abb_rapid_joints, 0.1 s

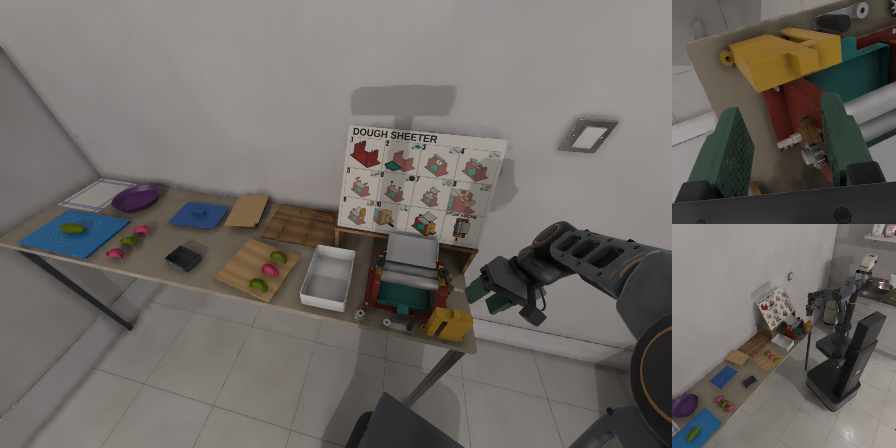R joints -4 14 110 22 72 -26, 420 90 167, -26 33 -91, -29 87 40, 48. Torso joints 437. Base. Head 33 44. Camera 8 212 669, 60 39 -69, 55 -84 0
MoveAbsJ [-3.8,14.0,110.0,21.5,71.9,-25.8], vmax, fine, tool0;
g_MoveTo 47.9;
Set_torso [436.7];
Set_base [0.0,0.0,0.0];
Set_head [33.2,43.9];

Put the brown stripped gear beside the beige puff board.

MoveAbsJ [4.2,18.7,107.3,33.2,77.1,-38.6], vmax, fine, tool0;
